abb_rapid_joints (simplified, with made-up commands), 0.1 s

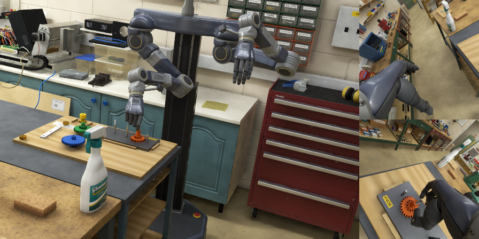R joints -79 50 93 115 -24 -75 -47, 457 -101 75, 4 1 -100, 97 24 4, 17, tips 17 24 107, 17 68 108, 6 44 64, -10 42 57, -22 41 51. L joints 66 93 -50 108 81 -99 39, 448 278 360, 0 0 -100, -100 0 0, 96, tips 15 12 123, 21 -106 124, 4 -106 125, -13 -107 122, -28 -104 102. Torso joints 650. Base. Camera 2034 261 724, -93 -11 -34, -16 98 11
T_ROB_R: MoveAbsJ [-79.3,50.2,93.4,114.7,-23.7,-75.4,-46.6], v10, fine, tool0;
T_ROB_R: g_MoveTo 16.7;
T_ROB_R: Set_thumb [17.2,24.4,106.8];
T_ROB_R: Set_index [17.2,68.2,107.6];
T_ROB_R: Set_middle [6.5,43.9,64.5];
T_ROB_R: Set_ring [-9.7,42.0,57.0];
T_ROB_R: Set_little [-22.0,41.2,51.3];
T_ROB_L: MoveAbsJ [66.0,93.5,-49.6,108.3,81.1,-99.4,38.5], v10, fine, tool0;
T_ROB_L: g_MoveTo 96.0;
T_ROB_L: Set_thumb [15.1,12.0,123.1];
T_ROB_L: Set_index [21.1,-105.7,124.2];
T_ROB_L: Set_middle [4.0,-106.2,125.3];
T_ROB_L: Set_ring [-12.5,-106.9,121.5];
T_ROB_L: Set_little [-28.1,-104.4,102.2];
Set_torso [649.5];
Set_base [0.0,0.0,0.0];

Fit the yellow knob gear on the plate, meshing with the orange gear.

T_ROB_R: MoveAbsJ [-74.7,51.9,91.6,119.6,-24.9,-82.1,-50.2], v300, fine, tool0;
T_ROB_R: g_MoveTo 26.1;
T_ROB_R: Set_thumb [16.6,18.9,106.4];
T_ROB_R: Set_index [16.6,76.1,107.5];
T_ROB_R: Set_middle [6.5,43.0,71.2];
T_ROB_R: Set_ring [-9.7,40.4,62.0];
T_ROB_R: Set_little [-21.5,39.8,54.2];
T_ROB_L: MoveAbsJ [65.9,93.6,-49.6,108.3,81.1,-99.5,38.6], v10, fine, tool0;
Set_base [0.0,-0.1,0.0];
